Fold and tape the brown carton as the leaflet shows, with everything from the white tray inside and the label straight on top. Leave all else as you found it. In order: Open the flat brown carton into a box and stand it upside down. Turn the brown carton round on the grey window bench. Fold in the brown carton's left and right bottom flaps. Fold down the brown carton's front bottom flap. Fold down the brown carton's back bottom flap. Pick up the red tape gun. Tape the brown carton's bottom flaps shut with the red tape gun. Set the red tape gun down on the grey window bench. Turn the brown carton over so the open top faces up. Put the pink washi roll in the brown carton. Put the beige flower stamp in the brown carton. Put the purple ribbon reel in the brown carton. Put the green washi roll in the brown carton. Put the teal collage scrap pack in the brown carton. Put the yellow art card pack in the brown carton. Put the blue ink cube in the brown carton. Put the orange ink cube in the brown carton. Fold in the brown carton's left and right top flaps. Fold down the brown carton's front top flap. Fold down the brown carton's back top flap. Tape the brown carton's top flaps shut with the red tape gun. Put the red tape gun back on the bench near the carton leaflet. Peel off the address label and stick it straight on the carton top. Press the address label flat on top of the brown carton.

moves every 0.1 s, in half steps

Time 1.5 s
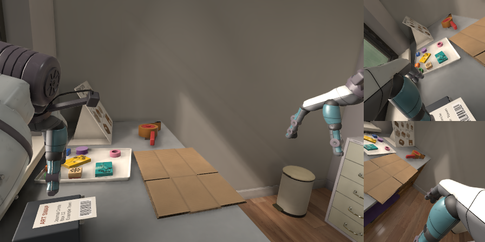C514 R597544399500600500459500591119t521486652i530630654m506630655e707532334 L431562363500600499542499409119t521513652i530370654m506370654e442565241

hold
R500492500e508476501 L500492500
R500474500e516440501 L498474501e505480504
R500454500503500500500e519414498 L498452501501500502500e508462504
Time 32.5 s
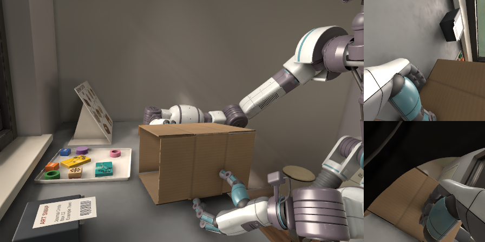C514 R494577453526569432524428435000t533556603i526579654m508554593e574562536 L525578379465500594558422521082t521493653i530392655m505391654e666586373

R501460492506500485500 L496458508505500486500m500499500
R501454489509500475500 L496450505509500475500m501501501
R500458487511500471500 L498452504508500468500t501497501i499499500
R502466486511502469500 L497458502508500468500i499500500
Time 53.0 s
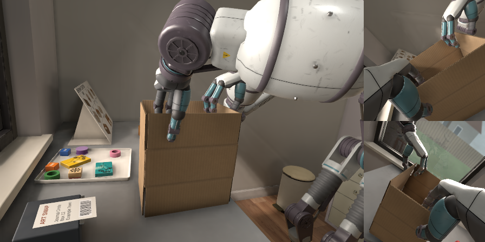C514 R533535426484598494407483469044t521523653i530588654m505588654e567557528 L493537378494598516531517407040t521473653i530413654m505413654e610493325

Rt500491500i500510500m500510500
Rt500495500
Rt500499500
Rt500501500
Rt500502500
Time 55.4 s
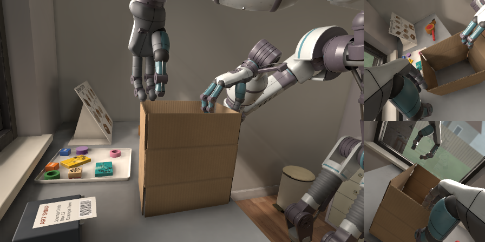C514 R533535426484598494407483469060t521517653i530598654m505598654e567557527 L484513368519594472547467418040t522472653i530412654m505412654e593464342

Re495496504 L476488485469488486500e458466570
L481488489475490491500
L491492495486496495500
hold
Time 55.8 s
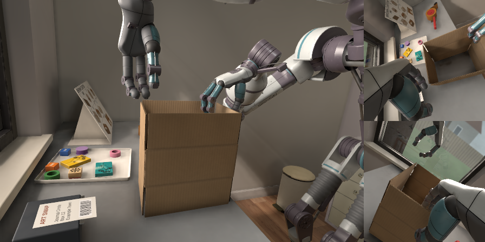C514 R533535427484598494407483469060t521517653i530598654m505598654e567556528 L481511366527588461549453427040t522472653i530412654m505412654e586459353

hold
hold
hold
R498500501
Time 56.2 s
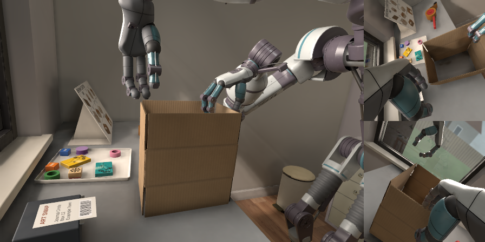C514 R533535426484598494407483469060t521517653i530598654m505598654e567556528 L481511366526588461549453427040t522472653i530412654m505412654e586459353

R498500501 L500502503
R498500501
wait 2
Li500499500
Lt519491501i500486501m500494502
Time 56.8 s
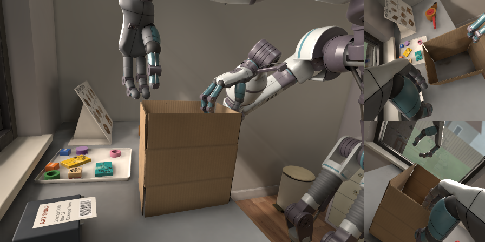C514 R533535427484598494407483469060t521517653i530598654m505598654e567556528 L481511366526588461549453427040t522472653i530412654m505412654e586459353

Lt549470492i502459496m500472505
Lt562446473i505431481m500432495
Lt544429453i507432469m501415474
Lt502427445i505459475m501438472
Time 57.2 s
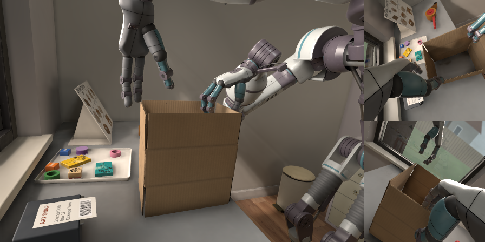C514 R533535427484598494407483469060t521517653i530598654m505598654e567556528 L481511366526588461549453427057t589421629i535343638m505344651e586459353

Lt485452464i502483485m501468477
Lt484476481i501492491m500488488
Lt493494497m500494494
Ri500501500 Lt496498501
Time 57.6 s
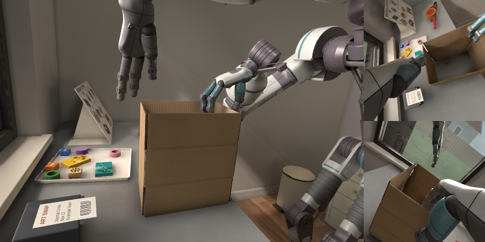C514 R533535427484598494407483469060t521517653i530598654m505598654e567556528 L481511366526588461549453427034t575372591i537324621m506311626e586459354

Rt500493501i500511499m500505500 Lt499500501
Rt500474500i500526496m500522498 Lt501501500
Rt500453489i500545486m500543489 Lt501500499
Rt500452481i500549478m500550481 Lt499499500
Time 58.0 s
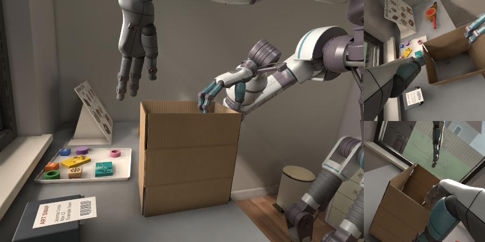C514 R533535427484598494407483469112t521491653i530625650m505621651e567556528 L481511366526588461549453427036t574373592i537323620m506310626e586459354

Rt499467481m501534484 Lt498499500
Rt499484487i500516489
Rt501494493m500509493 Lt501500500
Rt501497496 Lt500500499
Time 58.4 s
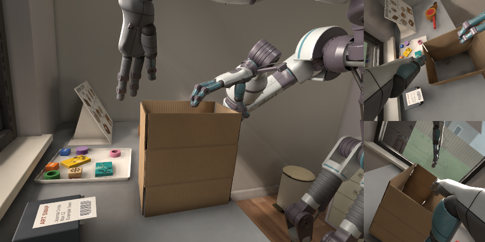C514 R533535427484598494407483469119t520458634i530659631m506655636e567556528 L481511366526588461549453427035t573372592i537323620m506310626e586459353

Rt501498497m500504497 Lt500500499
Lt497499500
R496498498500500503500t500502501i500498502m500499502 L500502500t493497501
R476480488495500514500t500505504i500495505m500495505 L496516498t497499501
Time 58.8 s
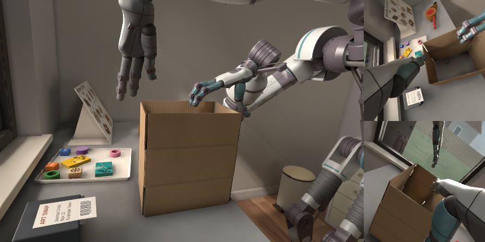C514 R533535426483598494407482469119t521456630i530659631m506660632e567556528 L481511366526588461549453427035t574373591i537323620m506310626e586459353

R456460479493498523500t500505504m500495505 L495530496
R452458477491498527500t500505505i500495505m500495505 L498548497
R457468480491500527500t500504506i500495505m500495505 L500554497
R465482484493500523500t500504505i500495504m500495504 L508556501
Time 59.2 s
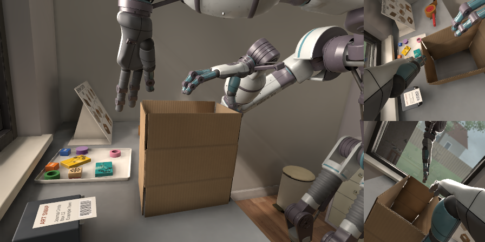C514 R523527422466593488412464470119t521462637i530653638m506653639e564553529 L481520365527588461549453427035t572372592i537323620m506310626e586464353

R467488487495500516500i500498501m500498501 L518544507e516516472
R466494488496500508500t500504502i500496502m500498501 L527528509e525506463
R466500488496500505500t500499499i500499500m500499500 L533514510e530502460
R465504487t500502500i500497502m500498501 L535508513e528502461
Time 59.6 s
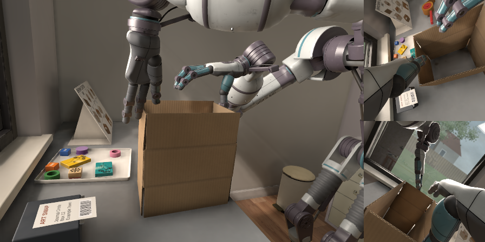C514 R515525419459590486415457471119t521465639i530648640m506650641e564552529 L486526367526588461549453427035t572372592i537323620m506310626e590466346

R465510487500500500500 L537510512e525504463
R463512488500500497500 L536512510502500499500e524500466
R466516488500500497500 L534516512i504500501
R467522490502500496500 L531520511
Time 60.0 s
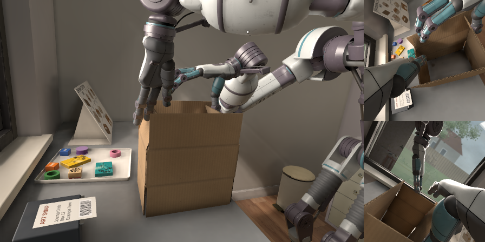C514 R508528416460591486414458471119t521463637i530647641m506649641e563552528 L493528370526589462551454427036t572372592i534322618m506310626e596466338

R473528491504500492500e496496495 L529526511i506501502
R474532492504500489500t501504503e496496495 L522528509i507500499
R477538493503500488500t501504503m500499500e498500491 L518530507i507501500
R482542493505500484500t501505503i500499500e499502488 L515530506i506501501
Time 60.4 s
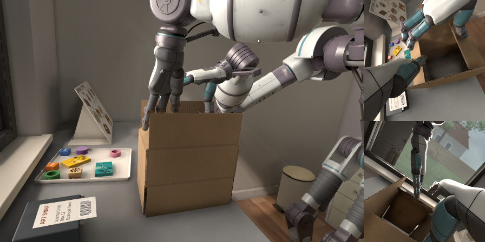C514 R503534415468594489411466469119t521465638i530647641m506649641e562551526 L498533372526589462551454427035t572372592i537323620m506310626e599468334

R488544494507500480500t501505503i500498501m500499501 L511526504i505501500
R492546496507500477500m500499501 L507516502i504499498
R496550498508500474500 L506514501
R499550498509500475500t501502502 L504512502
